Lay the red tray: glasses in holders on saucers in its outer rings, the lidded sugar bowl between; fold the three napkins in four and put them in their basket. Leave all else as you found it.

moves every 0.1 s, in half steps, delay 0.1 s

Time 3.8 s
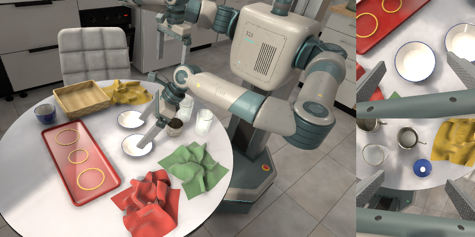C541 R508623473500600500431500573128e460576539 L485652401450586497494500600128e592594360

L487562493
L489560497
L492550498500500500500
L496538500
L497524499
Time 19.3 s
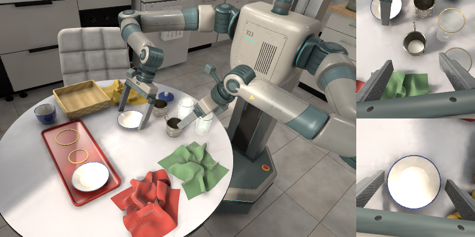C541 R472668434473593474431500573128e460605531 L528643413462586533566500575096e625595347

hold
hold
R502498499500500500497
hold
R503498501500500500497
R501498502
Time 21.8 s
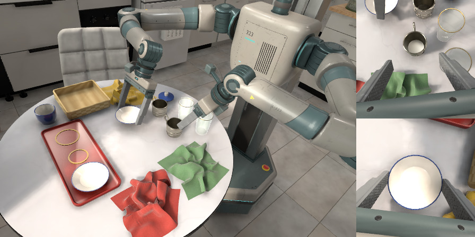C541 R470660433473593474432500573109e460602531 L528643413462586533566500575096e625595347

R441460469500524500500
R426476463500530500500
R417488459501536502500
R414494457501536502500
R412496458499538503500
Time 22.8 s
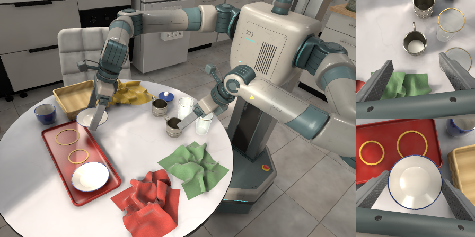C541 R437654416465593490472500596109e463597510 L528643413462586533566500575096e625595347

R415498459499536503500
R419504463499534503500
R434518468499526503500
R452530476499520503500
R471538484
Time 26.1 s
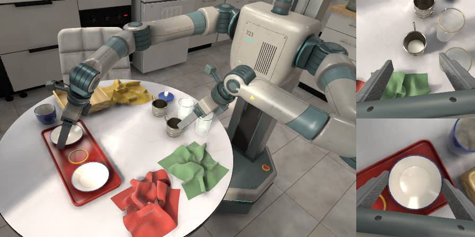C541 R418667406463593500499500600109e473601487 L528643413462586533566500575096e625595347

hold
hold
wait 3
R502498503500500500511
hold
hold
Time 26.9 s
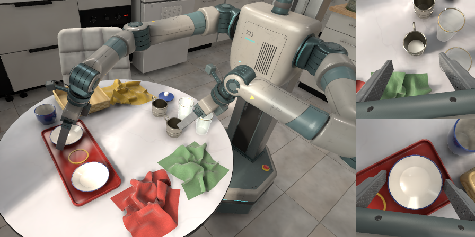C541 R418667406463593500499500600120e473601487 L528643413462586533566500575096e625595347

R503498501
hold
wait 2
R504484502 L497498506500500500497
R504470502 L491500512
R507452505 L483500519
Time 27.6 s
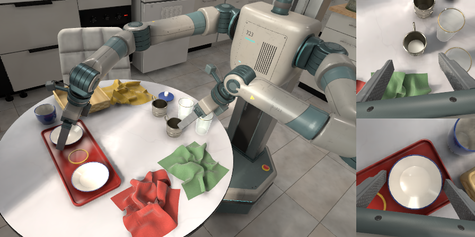C541 R418667406463593500499500600120e473601487 L528643413462586533566500575093e625595347

R512440509500502500497 L476502523
R521436520 L472502527
R530436533500504500497 L469504531500500500497
R543446552500506500500 L468506532
R550456564500508500497 L468508532
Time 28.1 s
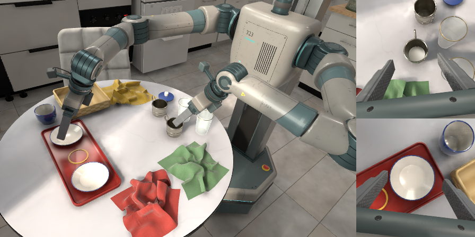C541 R421655408462593500500500600114e470595491 L523644418462586534566500575090e618596349

R555464572500508500500 L472512527
R557466576500508500497 L475518525
R558468578502508499500 L481526520
R558470578502510499497 L485532518498500501497
R558474578502510499500 L489538513
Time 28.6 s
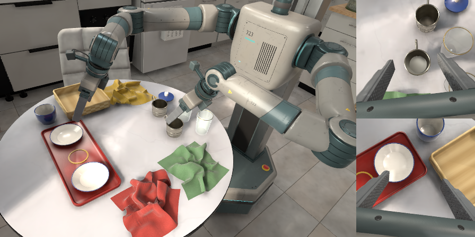C541 R432647423462592501505501600108e464592507 L517647423462586534566500575090e611598351

R559476579501512497497e487490562 L492542509
R559478579501512497500e488468560 L495544507500500500500e493522504
R559478579501514497497e491460558 L497546506e496524505
R557480576502512499500e494450554 L498544505e498524504
R551484570502512499497e496458546 L500540504e495530507
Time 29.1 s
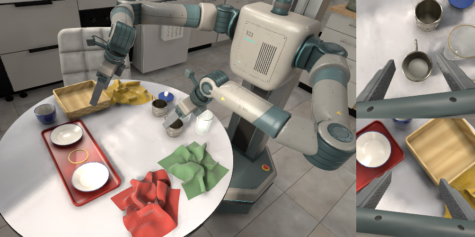C541 R443642439462592504513501599099e461587520 L514656425462587533566500575087e608602353

R541488557502510499500e496472534 L499532503e498522504
R534490543501508497497e499476526 L499524503e498520504
R522494527e501482513 L500514500
R511496512502502499497
R505496504
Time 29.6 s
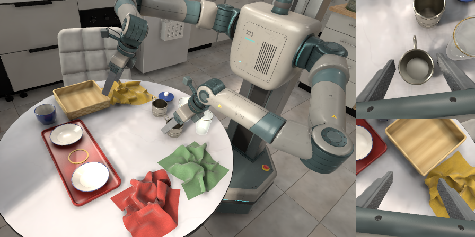C541 R451640450463593507520501598093e460580529 L514663426463587533566500575087e608607353

R503498501
hold
hold
hold
R503498501500500500497
L501498502
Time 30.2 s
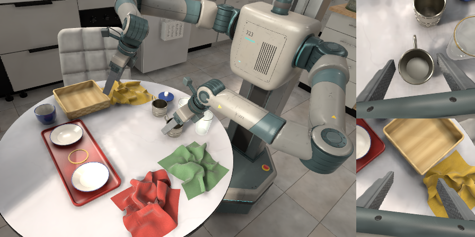C541 R451640451463593508520500598089e460580529 L514664426462587533566500575087e608607353

hold
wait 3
L502500499500500500497
hold
L502498499500500500497
hold
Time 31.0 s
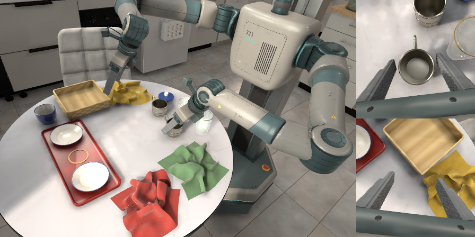C541 R451640451463593508520500598087e460580529 L514664426463587533566500575084e608607353

L501498502500500500497
hold
L501498502500500500497
hold
L503498501500500500497
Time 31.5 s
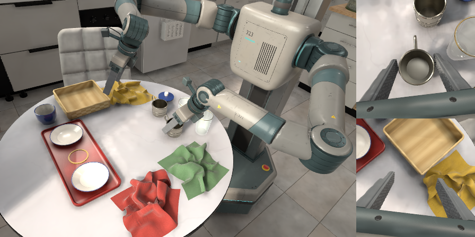C541 R451640451463593508520500598087e460580529 L514664426463587533566500575075e608607354

hold
L503498501500500500497
hold
L502498499500500500497
hold
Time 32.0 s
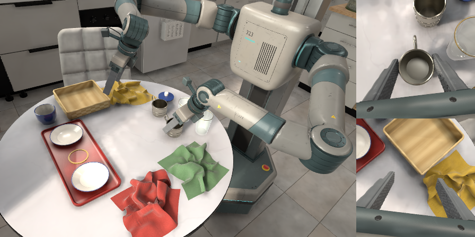C541 R451640451463593508520500598087e460580529 L514664426463587533566500575069e608607354

L502498499500500500497
hold
L503498501500500500497
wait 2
R507498501498502501500 L500486500
R513498502498504501500 L498470497
R520496503500506500500 L493448492
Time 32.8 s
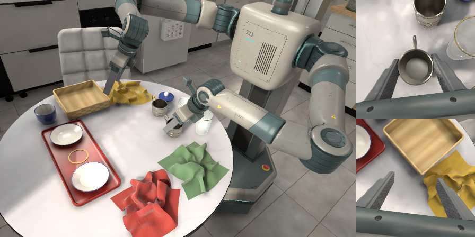C541 R451640451463593508520500598087e460580529 L514663425463587533566500575066e608607354

R526496501501506502500e502488487 L490434490501498502500
R531496503501508502500e505476484 L481428483501494502500
R536498503501510502500e505472481 L474434474500488500500
R539498503500510500500e505476481 L463450463500480500500
R538498502500510500500e506476478 L455464457500474500500
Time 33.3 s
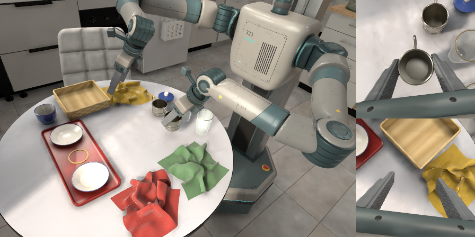C541 R456640451462592510525500597087e461577527 L511651422462587532564500577066e607600353

R539498503500510500500e506480478 L448478449500468500500
R539498503501510502500e506478478 L444484446498466501500
R539498503501510502500e506480478 L443486445498464501500
R539498503501510502500e508476477 L443486445498464501500
R539498503501510502500e509478474 L443488445501464502500
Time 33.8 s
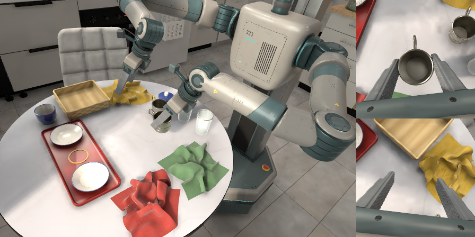C541 R464640452462592512532500595087e462571523 L500646412456587523546500589066e603595354

R539498503500512500500e510474476 L444490446501464502500
R539498503500512500500 L446492445501464502500
R539496503500510500500 L447494447498464501500
R539498503501510502500e507488475 L447496447498464501500
R539498503501510502500e509482474 L448498449498464501500
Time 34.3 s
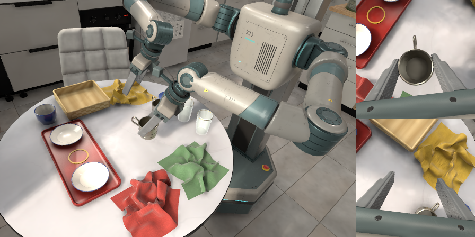C541 R472640452463592516540500592087e464567519 L488645400451587511522499598066e598594357

R539498503501510502500e510480473 L448498449500464500500
R539498503501510502500e511476475 L450498448500464500500
R539500503500510500500e512482473 L449498451500464500500
R538500502500512500500 L450500448498464501500
R538500502500512500500 L449500451498464501500
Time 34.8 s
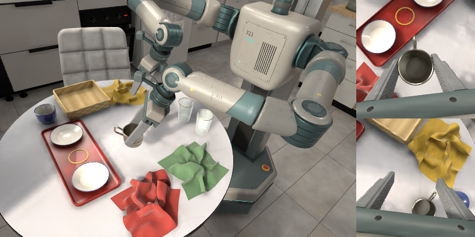C541 R479640453463591519546500589087e466562514 L477645389450587498496499600066e590592362

R538500502501510502500 L450498448498464501500
R538502502501510502500 L451498450499464503500e452496537
R538504502500510500500 L451498450499464503500e451492539
R535508501500512500500 L451498450499464503500
R534508499500512500500 L451496450500466500500
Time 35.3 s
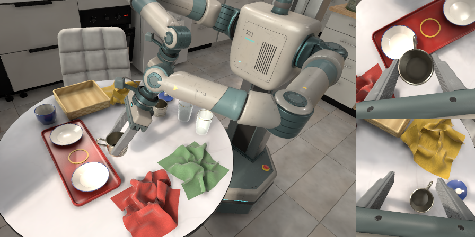C541 R487641453464591522553501585087e468561509 L466646378452587485470499595066e581591368

R533510497500512500500 L451498450500466500500
R533512497500512500500 L451500450500466500500
R533512497500512500500 L455504452498466501500
R533514497500512500500 L458512457498470501500
R533512497500512500500 L467528466498476501500
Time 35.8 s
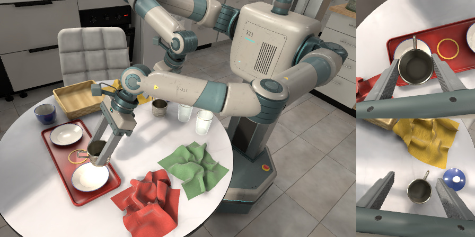C541 R493643453466591525560501580087e469562504 L455646367458587475447499585066e569591380

R530512497500512500500 L475542473
R524508498500510500500 L485546481498492501500
R520506498 L491542489
L497526495
R507500501500502500500
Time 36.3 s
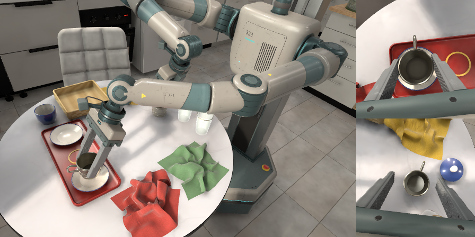C541 R499646452468591528566501575087e470564499 L449654361461587470438499578066e561595390

hold
L503498501
hold
hold
hold
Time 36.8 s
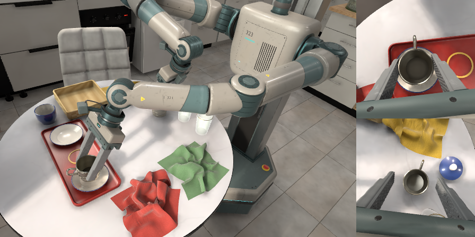C541 R499646452468591528567501574087e471564498 L449656361461587469438500578066e560596391

hold
hold
R502498499 L505496502
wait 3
L504498500
L504502500
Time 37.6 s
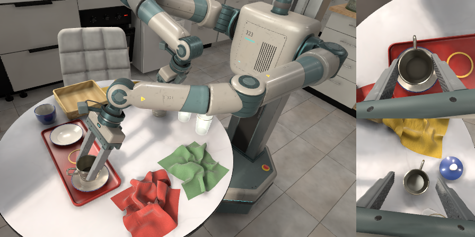C541 R499646452468591528567501574087e471564498 L449656361461587469438500578066e561596390

L504506500
L504510500
L504510500
L504510500
L504510500
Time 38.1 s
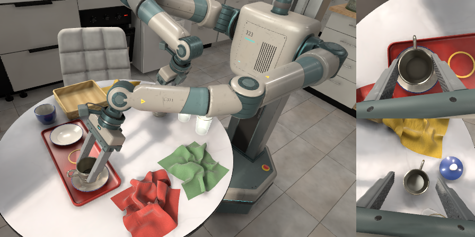C541 R499646452468591528567501574087e471564498 L449658361461587469438500578066e561597391

L504510502
L504508502
L504508502
L504508500
L505510502
